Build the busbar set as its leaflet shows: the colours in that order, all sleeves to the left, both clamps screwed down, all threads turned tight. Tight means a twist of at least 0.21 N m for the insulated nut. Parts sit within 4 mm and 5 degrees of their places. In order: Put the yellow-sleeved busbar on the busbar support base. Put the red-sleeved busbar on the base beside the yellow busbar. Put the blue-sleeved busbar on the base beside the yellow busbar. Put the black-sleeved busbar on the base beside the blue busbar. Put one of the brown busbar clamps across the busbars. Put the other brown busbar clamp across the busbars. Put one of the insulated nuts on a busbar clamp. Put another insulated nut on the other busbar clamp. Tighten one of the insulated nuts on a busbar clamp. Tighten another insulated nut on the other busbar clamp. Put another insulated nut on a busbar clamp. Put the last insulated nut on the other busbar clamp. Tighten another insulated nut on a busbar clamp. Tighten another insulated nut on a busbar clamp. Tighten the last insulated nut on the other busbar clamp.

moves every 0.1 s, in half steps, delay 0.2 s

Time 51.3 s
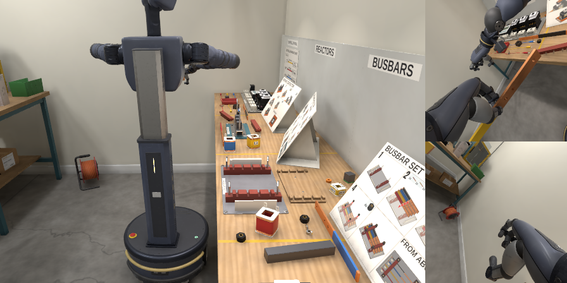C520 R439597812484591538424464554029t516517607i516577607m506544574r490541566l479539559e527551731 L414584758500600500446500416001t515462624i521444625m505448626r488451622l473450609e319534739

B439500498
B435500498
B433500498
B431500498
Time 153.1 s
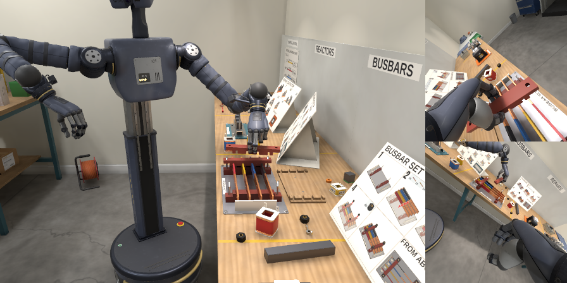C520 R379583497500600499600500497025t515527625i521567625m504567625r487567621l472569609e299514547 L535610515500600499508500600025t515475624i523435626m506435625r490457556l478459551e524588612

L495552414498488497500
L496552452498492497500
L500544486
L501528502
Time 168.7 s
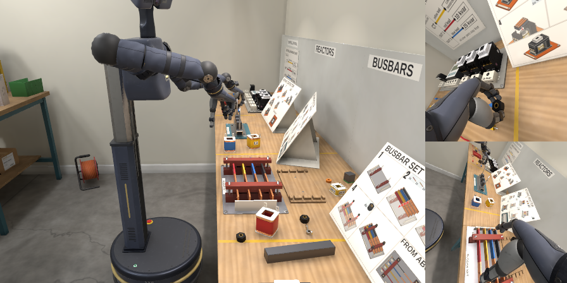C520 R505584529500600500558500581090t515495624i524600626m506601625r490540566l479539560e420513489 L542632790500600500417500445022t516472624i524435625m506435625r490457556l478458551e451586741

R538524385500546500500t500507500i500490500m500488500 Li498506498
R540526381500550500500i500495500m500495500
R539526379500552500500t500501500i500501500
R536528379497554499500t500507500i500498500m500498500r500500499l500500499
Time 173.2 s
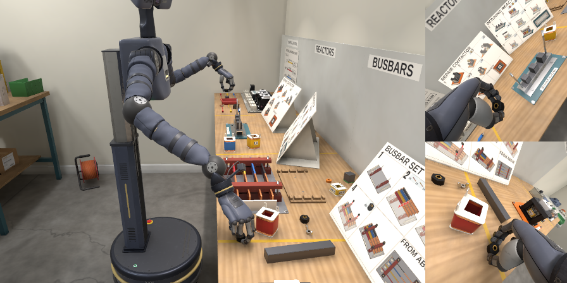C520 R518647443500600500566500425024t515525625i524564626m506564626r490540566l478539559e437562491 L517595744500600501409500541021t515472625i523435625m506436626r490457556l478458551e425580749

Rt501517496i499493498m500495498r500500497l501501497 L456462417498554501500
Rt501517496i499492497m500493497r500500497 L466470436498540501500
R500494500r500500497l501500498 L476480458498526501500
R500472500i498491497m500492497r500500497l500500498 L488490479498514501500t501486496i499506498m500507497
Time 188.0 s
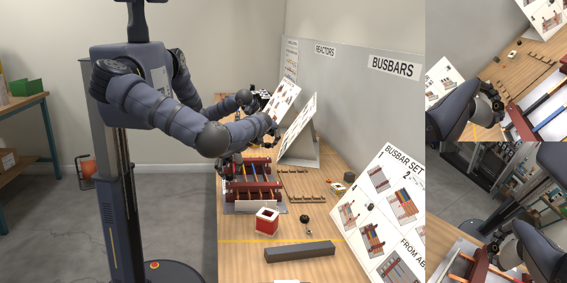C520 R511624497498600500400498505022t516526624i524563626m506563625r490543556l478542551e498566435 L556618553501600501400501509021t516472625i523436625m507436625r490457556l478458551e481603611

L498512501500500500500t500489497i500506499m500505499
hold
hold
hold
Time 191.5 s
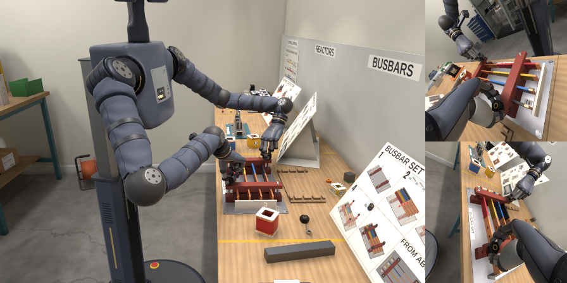C520 R512628498502600500575498566020t513527624i524563626m505562625r490543556l478542551e455590412 L555628553501600496577502564020t517471625i523437625m506436625r490457556l478458551e514580609

R499502503499608498500 L499500498500606500500e565424456
R498502501499588498500 L500500500501586502500e548438460
R499500503499546498500t506515496i499492497 L500500500499544503500
R499502503500514500500
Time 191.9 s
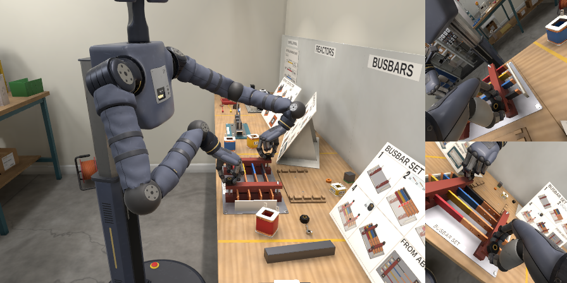C520 R512628497502600498600498501020t513527624i524562626m505561625r490543556l478542551e452603428 L555628553499600496600501500020t516472625i523438625m506437625r490457556l478458551e525569603

L496500498501502502500
R499500503
Rt504508499i499495499m500497499 L499502498500500500500t498491498i500503499m500504499
R499502503500496500500t500501500i500499500m500499500 L497502499500498500500t500499500i500501500m500501500e504492502
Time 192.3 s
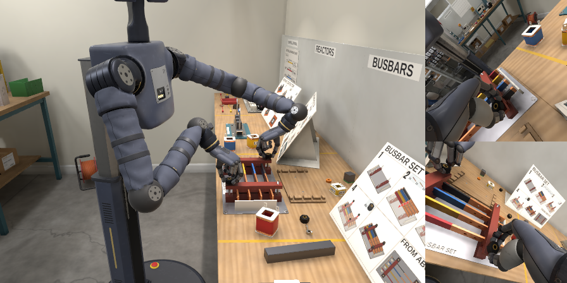C520 R512628497502600498598498481020t514527624i525563625m505562625r490543556l478542551e452606435 L556628553497600497598502481020t516472625i523438625m506437625r490457556l478458551e527565600

R499502503500494500500t500499500i500501500m500501500 L497500499500496500500t500501500i500499500m500499500e505488504
R499502503500494500500t500498500i500502500m500503500 L499502498500494500500t500502500i500497500m500497500e504490502
R499500503500488500500t500497500i500504500m500504500 L499502498500486500500t500503500i500495500m500496500e500492507
R498500501500470500500t501494500i500508500m500509500r500499502l500499501 L498500501500472500500t500506499i500492500m500493499r500501502l500501501
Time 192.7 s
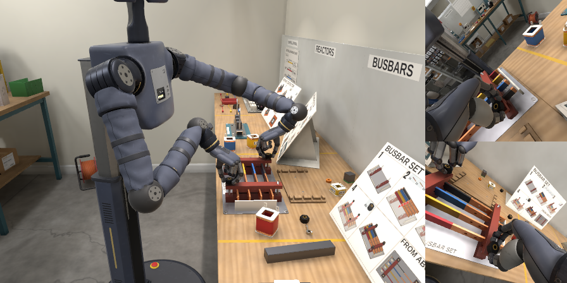C520 R512628497502600498599498483023t514526624i525564626m505563625r490543556l478542551e452606434 L555628553498600497599502483023t516474625i524437625m506436626r490457556l478458551e528563600

R500500500500448500500t501495500i499507500m501509500r500498504l501499504 L500498500500448500500t499505499r500502504l500502503
R500500500501422502500t501498500m501506500r500497505l501499503 L500498500500422500500t499502500r500503505l501502506
R499498498501406502500m501501500r500499506l501499505e516428405 L500500500502406499500t499500500r500501506l500501504
R501498497501400502500 L500500500502402499500l500500503
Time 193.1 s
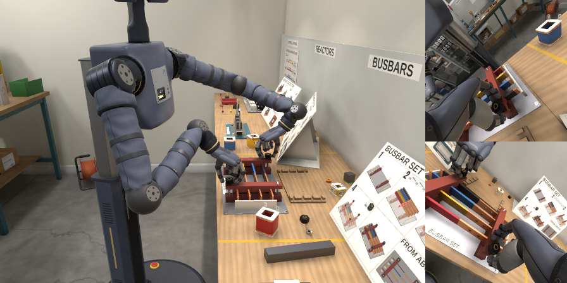C520 R512628498502600498599498514037t514520624i524572626m506573625r490542559l478540553e452600422 L555628553499600496599502514036t516480624i524429625m506429625r490459559l478460553e525564607

R499498498502400503500r500501503l500500503 L500498500500400500500t500499500r500499503l500500502
R500498500502402503500r500500502l500500502 L498498501500400500500m501500501r500500502
R502498499503404501500l500500502 L498500501500400500500r500500502
R503498498503408501500r500499501 L500500500500400500500l501500501
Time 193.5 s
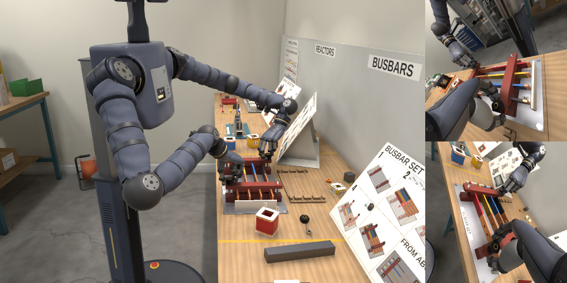C520 R512628498501600499563500578037t515521624i524572626m506572625r490541564l478540557e461583407 L556628553501600498563501578036t515479625i524428625m506428625r490459564l478460558e514565623

R502498499501410502500r500499501 L500498500500404500500r500500501
R500498500501408502500l501499501 L500500500500414500500
R500498500499408503500 L499500498499422498500l500501501
R501500502498404501500 L499500498500428500500
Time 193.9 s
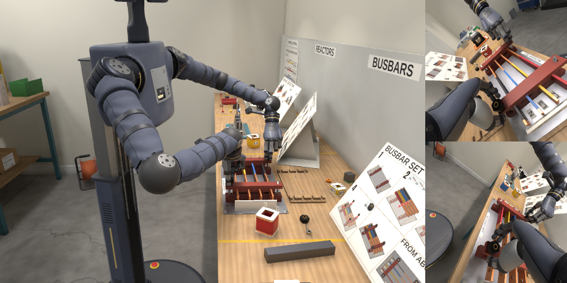C520 R512628498501600500498500600037t515521624i524572626m506572625r490540566l478540559e473574409 L556628553501600500494500600036t515479625i524428625m507428626r490459566l479460559e504561635

R501500502500400500500 L499498498498432501500
R500498500500400500500 L499500498498432501500
R500498500498400501500 L499500498500428500500
R498500501498402501500 L502500499500420500500
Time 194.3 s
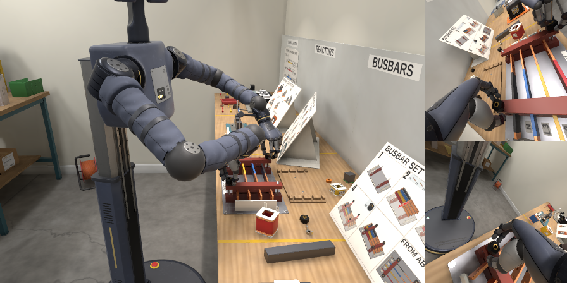C520 R512628498500600500438499579037t515521624i524572626m506572625r490540566l479539560e483572418 L555628553501600500449500586036t515479625i524428625m507428626r490459566l479461560e501560638

R500500500499412498500 L503498501500414500500
R500500500499444498500 L503498501500406500500
R499500498498478501500 L502498499500410500500
L501498497500442500500
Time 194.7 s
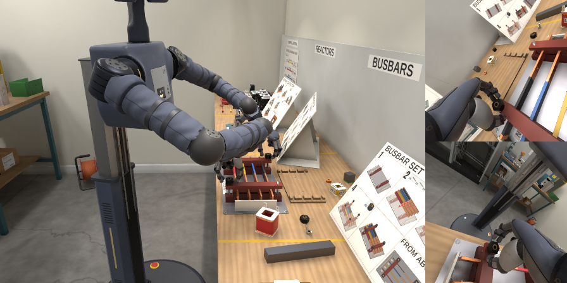C520 R512627498500600500402500518037t515521624i524572626m506572625r490540566l479539560e495569433 L555628553500600500410500543036t515479625i524428625m507428626r490459566l479461560e499568636

L499500498502476499500
hold
L499502503501498502500
hold
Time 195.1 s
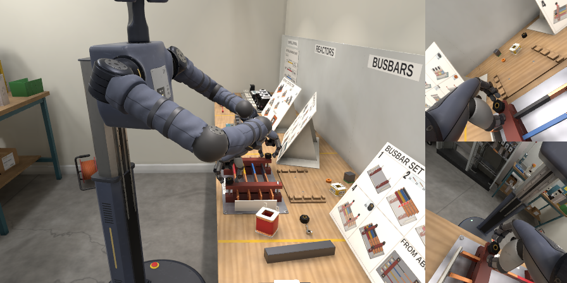C520 R512627497499600500400499508037t515521624i524572626m506572625r490540566l479539560e496569435 L556627553501600499400501499036t515479625i524428625m507428626r490459566l479461560e500577629

hold
hold
R500500500500496500500i500498500m500499500 Lt500499500i500499501m500502500
R501500502500486500500t500505500i500494500m500495500 L500500500500504500500t500494500i500503501m500506500
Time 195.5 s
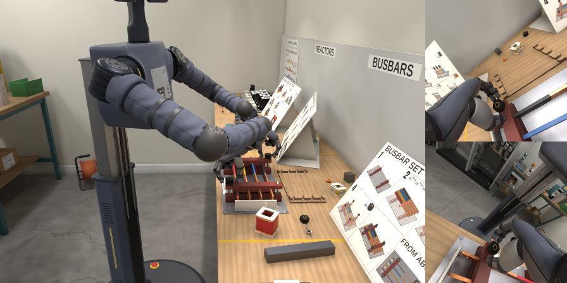C520 R512627498499600500400499508037t515521624i524572626m506572625r490540566l479539560e496569435 L556628553500600500400500498036t515479625i524428625m507428626r490459566l479461560e500577628

R499500503500478500500m500495500
R498500501500484500500i500494500m500495500 Lt500495500i500506500m500506500
R500500500t500504500i500494500m500495500 L500500500500498500500t500495500i500507500m500506500
Ri500494500m500495500 Lt499500500i500507500m500501500
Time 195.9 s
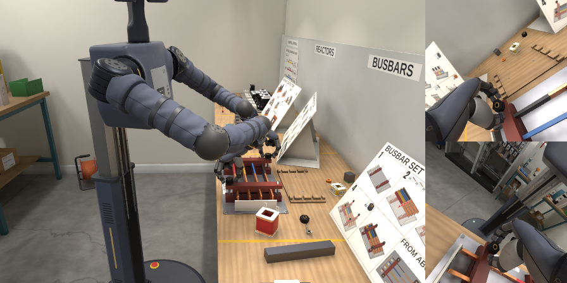C520 R512628498499600500400499499029t515524624i524568626m506568625r490540566l479539560e497569437 L556628553500600500400500500028t515474625i524430626m507433626r490459566l479461560e500577629

Rt500499500i500498499m500499499 L499500498500498500500t500497499i500502499m499503498
Rt501506498i499495498m500497498l500500499 Lt501490497i499504498m499506497r500500498l500500498
R502500499499502498500t502513497i498492498m500494498r500500497l500500497 L497500499500504500500t502483495i499507497m499509496r500500497l501500497
R502500499499522498500t502517495i498490497m500492497l501500497e494498485 L500500500500522500500t502482494i499509497m500510496r500500497
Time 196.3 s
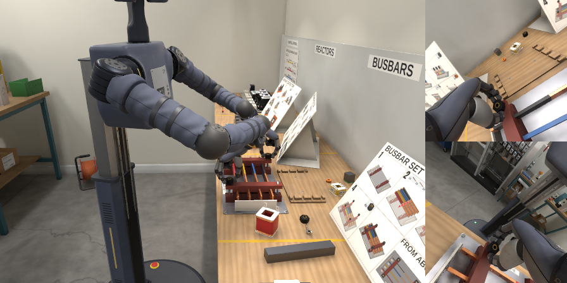C520 R511627498499600500400499497025t515525624i524565626m506565625r490540566l479539560e497569437 L556628553500600500400500499024t515473625i524434626m506434626r490459566l479461560e500577628

R500500500502546499500t502515496r500500497 L500500500500546500500t501483495r500500497l501499497
R500500500502574499500t502515496i499489497m499491497r500500497l501501497 L499500498500572500500m500509497r500500497
R500500500500596500500t502513497i499491498m499493498 L499500498500590500500r500500497l501499498
R499500498500604500500t502511497i499492498r500500497l500500498e444514424 L497500499498590501500r500500497l500500498
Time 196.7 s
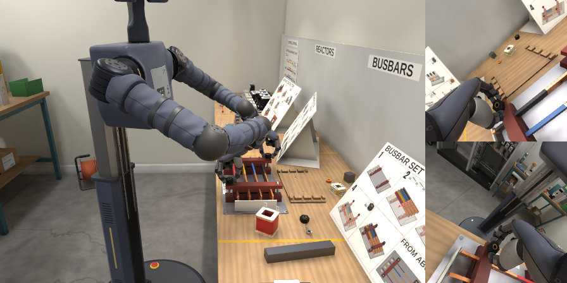C520 R512628498500600499401500513022t514528624i524564626m507565625r490540563l479539557e496569434 L556628553500600500401500516022t516471624i524434625m506435625r490459563l479461556e499573632

R499500498500606500500t504513496i498492497r500500497l500500498 L497500499498584501500e514446517
R499500498500606500500t505515496i498491497l500500498 L497500499500576500500r500499497l500500498
R498500497501606497500t505516496m500494498r500501498l500501498 L498500501500570500500
R496500498501602497500i498490497 L498498501498568501500
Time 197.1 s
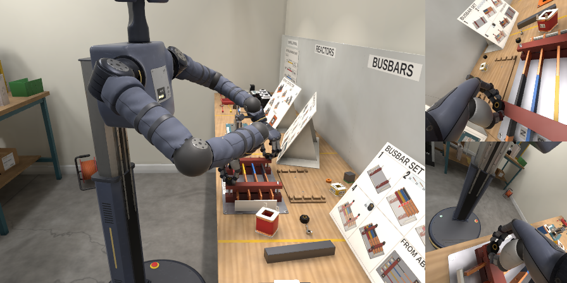C520 R512628498499600499446500584020t513528624i525563625m506563625r490540559l479539553e480573415 L556628553500600501438500578022t515471624i524434625m506435625r490459559l479460553e501560638

R496500501500598500500l500501499e432522464 L498498501498572501500r499499499l500499499
R496500501500596500500r499501499l500501499e433540483 L498500501500580500500
R496500501500594500500 L498500501500588500500
R496500501499596498500 L497498502500596500500r500499499l500499499
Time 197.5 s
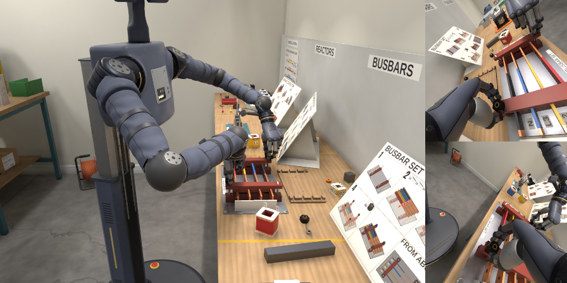C520 R512628498499600499520501598020t513528624i525563625m506563625r490541557l479541552e466578407 L556628553500600500486500599022t516471624i524434625m506435626r490458557l479459552e506560634

R494500502499600498500t506516496r500502499l500501499e450570536 L497500502500600500500
R495500503499604498500 L498500501500602500500t501486496
R497500502499606498500 L498498501502602499500t501489497i499507498m500507497
R497500502499608498500 L497498502502602499500e556490421
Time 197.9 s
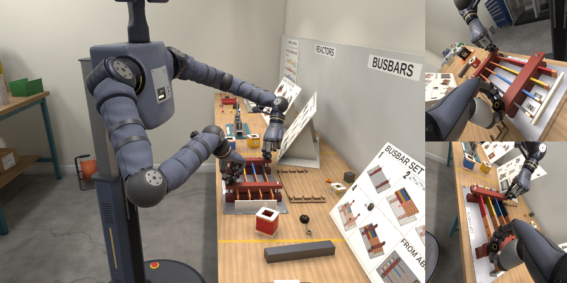C520 R512628497499600500574501567020t513528624i525563626m506563625r490542556l478541551e458588410 L556628553500600499547500588022t515471624i524434625m506435626r490457556l478458551e514564624

R498500504497606499500 L498500504501602502500
R496498505497572499500 L499498503501602502500i499506499
L499498503500598500500e530486441
R498500504500504500500 L500498500500566500500t500487497
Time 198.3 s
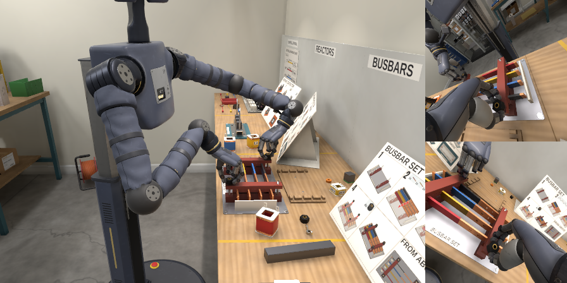C520 R512628497500600500599500486020t513528624i525563626m506563625r490543556l478542550e452606433 L556628553500600499598500520022t516472624i524435625m506436625r490457556l478458551e527563604

L499498498502526499500t499488497i499504499m500506498
hold
R499498506498500501500t506514496m500495498
Rt507516495i497489496m500494497
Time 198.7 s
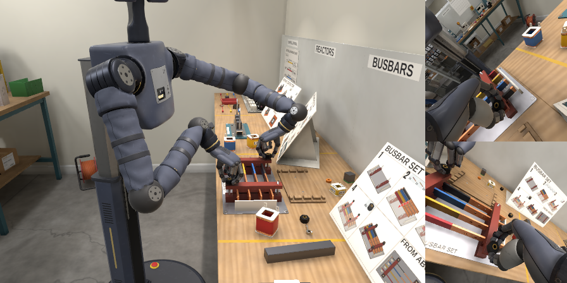C520 R512628497500600500598500480020t514529624i525564626m506563625r490543556l478542550e452606434 L556628553500600500598500480021t517471624i524436625m506436625r490457556l478458551e529561599

hold
hold
Ri498489497
R498498504500498500500t503510498i499493499m500497499 Lt498493498i500503499m500504499
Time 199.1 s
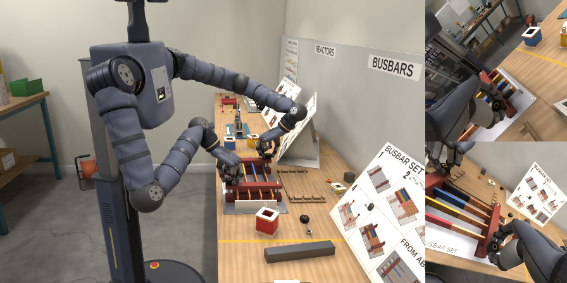C520 R512628497499600500598500480020t514528624i524564625m506563625r490543556l478542550e452606434 L556628553500600500598500481021t517471624i524436625m506436625r490457556l478458551e529561599

R498498504500496500500t501502500i500499500m500499500 L498500501500496500500t500499500i500501500m500501500
R499500506500494500500t500499500i500501500m500501500 L498500501500494500500t500501500i500499500m500499500
R499500506500494500500t500498500i500502500m500502500e507496493 L498500501500494500500t500502500i500497500m500497500
R498500504500488500500t500497500i500503500m500504500 L500500500500488500500t500503500i500496500m500496500
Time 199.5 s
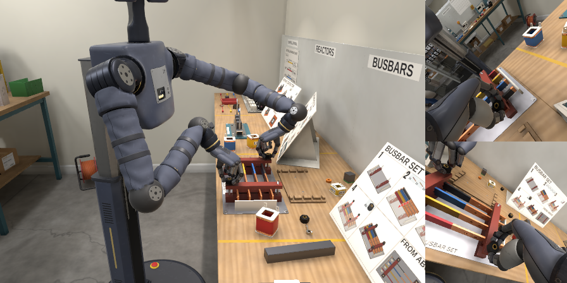C520 R512628497500600500598500482022t514527624i524565626m506563625r490543556l478542550e452606434 L556628553500600500598500482022t517473625i524436625m506435625r490457556l478458551e529561599

R499500503500470500500t501494500i500507500m500507500r500499501l500499501 L500500500500472500500t500505500i500494500m500494500r500501501l500501501
R499500503500448500500t501496500i500506499m501507499r500499502l501497503 L501500502500450500500t499504500r500503503
R499500498498424501500m501505500r500498506l500499504 L499500503500426500500m500497500r500502506l501502505
R499500498501408502500m501502500r500499504l500499503 L498500501499410498500t499501500r500501504l501501504e469502565
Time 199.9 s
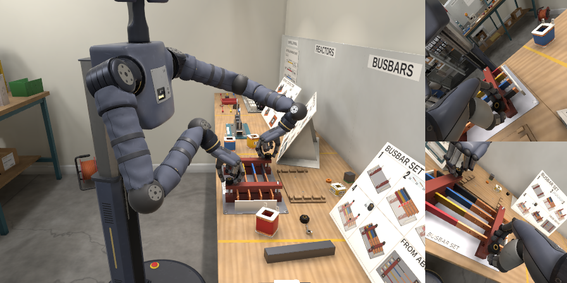C520 R512628498500600500600500499032t514523624i524570626m505570625r490542557l478541551e453604430 L556628553500600500600500499032t517477625i524430625m506430625r490458557l478459551e528562601

R499500498501400502500l501499505 L500498500499402498500i500499500r500500503
R499498498501400502500r500500502 L500498500498400501500t499500500r500500502l501501503
R500498500503402501500l501500504 L498500501498402501500r500500502
R502500499503402501500r500500502l500500502 L499500503499402498500r500500502l500501502e448488576
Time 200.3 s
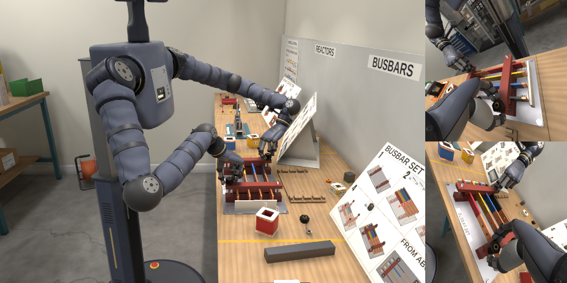C520 R511628498499600498577502563036t515522624i524573625m507573625r490541561l479539557e456591413 L556628553500600500578500563036t516479625i524428625m506428625r490460562l479460556e522563613

R502500499501404502500r500500502 L500500500499400498500r500500502l500500502
R502498499501406502500r500500502 L500500500499404498500r500500502
R502498499503406501500r500500502 L498500501499412498500r500500502
R500500500501406502500 L497500499500420500500
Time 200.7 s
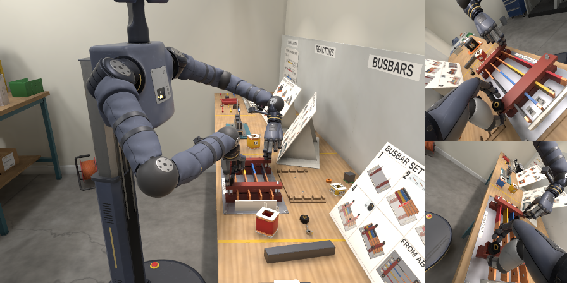C520 R512628498500600499516501599036t515522624i524573625m507573625r490541564l479539559e467578407 L556628553500600501514499599036t515479625i524428625m506428625r490460565l479461559e511561629

R500500500500402500500 L499500498500428500500
R500500500500400500500 L499500498499434498500
R500500500501400502500 L497500499498436501500
R500500500501400502500 L500498500498434501500
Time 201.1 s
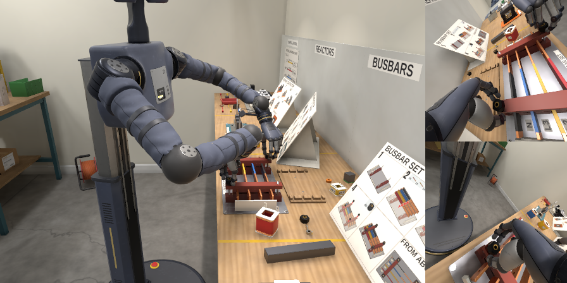C520 R512628498500600500445500584036t515522624i524573625m507573625r490541566l479539559e480574415 L556628553500600501456499590036t515479625i524428625m506428625r490460566l479461559e503558637

R500498500500400500500 L500500500500426500500e485536496
R500500500497412499500 L500500500502418499500
R500500500497446499500 L502500499502408499500
R500500500500480500500 L502498499499414498500
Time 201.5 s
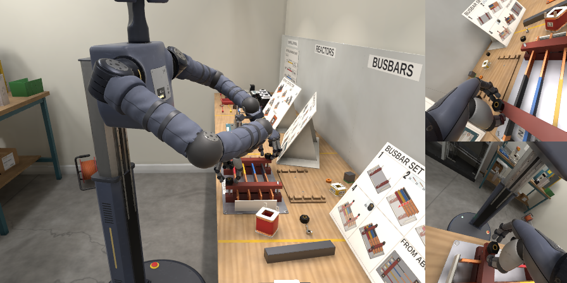C520 R511628498499600500403499524036t515522624i524573625m507573625r490541566l479539559e493571430 L555628553499600500417499556036t515479625i524428625m506428625r490460566l479461559e500562638

R501500497500496500500 L502498499499446498500
L502500499503478501500
R500500500 L500502500503494501500
hold
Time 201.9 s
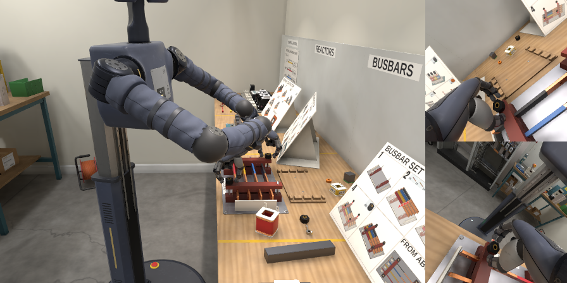C520 R512628497499600500400499508036t515522624i524573625m507573625r490541566l479539559e496570435 L556628553500600499400500508036t515479625i524428625m506428625r490460566l479461559e501573631

hold
hold
hold
R500500500500488500500t500501500i500499500m500499500 L499500498500486500500t500498500i500501500m500502500
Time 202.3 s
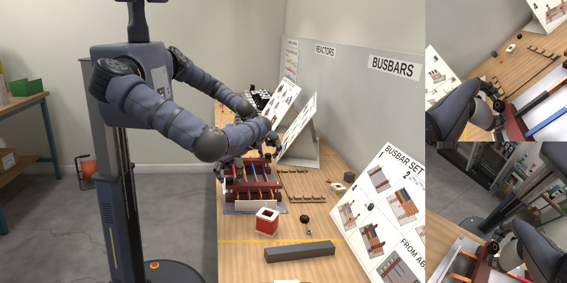C520 R512628498499600499400499508036t515522624i524573625m507573625r490541566l479539559e496570435 L556628553500600500400500508036t515479625i524428625m506428625r490460566l479461559e501573631

R498500501500476500500t500504500i500496500m500495500 L498500501500474500500t500494500i500505500m500505500
R500500500500482500500t500504500 L498500501500480500500m500505500
R500500500t500504500i500496500m500495500 Lt500495500i500505500m500505500
Rt500504500i500496500m500495500 Lt500495500i500505500m500505500
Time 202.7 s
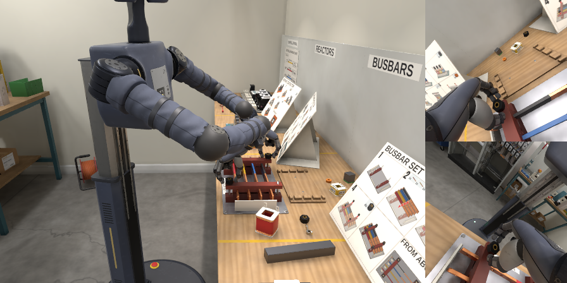C520 R512628498499600499400499497030t515525624i524570625m507569625r490541566l479539559e497569437 L556628553500600500400500495027t515474625i524432625m506432626r490460566l479461559e502576628

Ri500496500m500495500 Lt500498500i499500500m500501500
Rt500499500i500496500m499500500 Lt500494498i499502499m500503498r500500499
R500500500500504500500i500498500m500501500 L500500500500504500500t501488496i499506498m500506497r500500497l500499498
R500500500500522500500t501507499m500496499e494498485 L500500500500522500500t501483495i499509498m499509497l501500497
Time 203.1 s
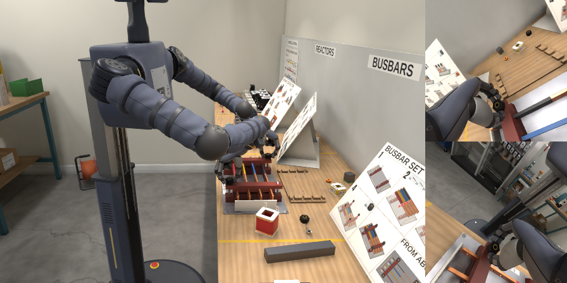C520 R512628498499600500400499496025t515526624i524566625m507566626r490541566l479539559e497569437 L556628553500600500400500494024t515472625i524433626m506433626r490460566l479461559e502576628

R500500500500546500500t501514497i499495499m500493498r500500497l501501498 L500500500500546500500r500500497l501500497
R500500500499574498500t502518495i499492497m499491496 L500500500501574502500r500500497l501499498
R499500498499594498500t502515496i499493498m499492497r500500497l501500497 L499500498501592502500r500500497l500500498
R498500497502602499500t503515496i499493498r500500497l500500498e442518425 L497500499498592501500r500500497l500500498
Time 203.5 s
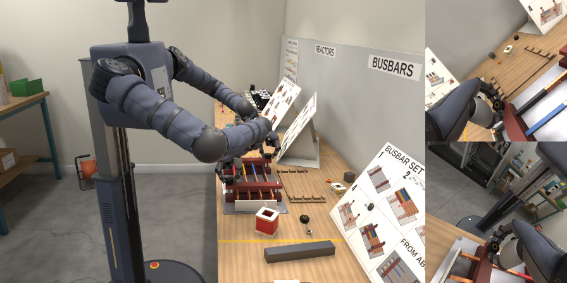C520 R512628498500600499405500530020t514529624i524564625m506563625r490541563l479540558e493571431 L556628553500600500404500528022t516471624i524434625m506435625r490460562l479461556e500569634

R496500498502602499500t504515496l500500498 L497500499498584501500e508448519
R497500499500604500500r500500497l500500498 L497500499500576500500r500499497l500499498
R497500499500606500500l500501498 L498500501500570500500
R496500498502604499500i498493498r500501497l500501498 L498500501498568501500
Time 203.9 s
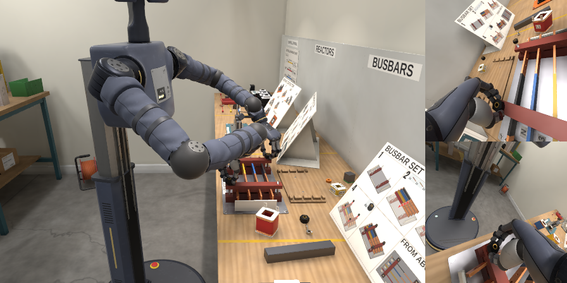C520 R512628498500600499453501588020t513529624i524564625m506563624r490541560l479540555e480574416 L556628553500600501440499580022t515471624i523434625m506435625r490460559l479460553e501559638

R494500499502600499500 L498500501498568501500r500499498l500499498
R496500501500594500500t505515496r500501498l500501498 L497500499500574500500
R497500502500586500500 L497500499500582500500
R497500502499588498500 L498500501500590500500r499498499l500499500e541518453
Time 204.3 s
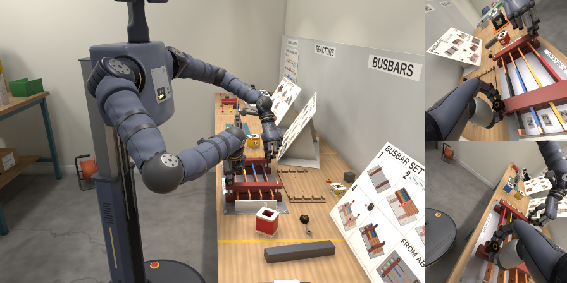C520 R512628497499600499526501597020t513529624i523565625m505563625r490542557l478541553e467577407 L556628553500600501489499599022t515471624i523433625m506435625r490459556l478459551e506559634

R495500503499598498500r499501499l500501499 L498500501500598500500
R495500503501604497500 L498500501500602500500
R497500502501606497500 L497500502500604500500e555504424
R498500504499606498500 L497500502500604500500
